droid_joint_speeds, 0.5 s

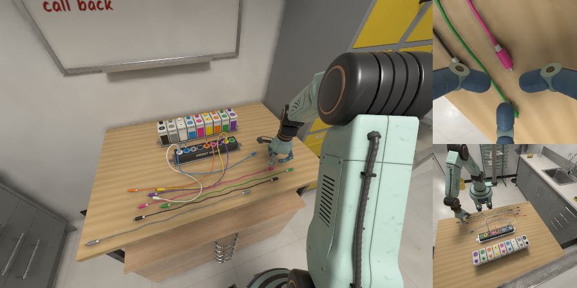R joints 28 25 104 5 44 28, 422 -225 65, 1 1 -100, 50 -87 -1, 30, tips 0 -23 133, 20 12 133, -19 12 132. Torso joints 291. Base. Camera 49 184 647, 68 -23 -70, -32 -95 0

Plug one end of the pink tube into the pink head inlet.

[-0.09, 0.11, 0.11, -0.02, -0.21, 0.09, 0.79, 0.000, 0.000, 0.000, 0.000, 0.000, 0.000, 0.000, 0.000, 0.000, 0.000, 0.000, 0.000, 0.000]
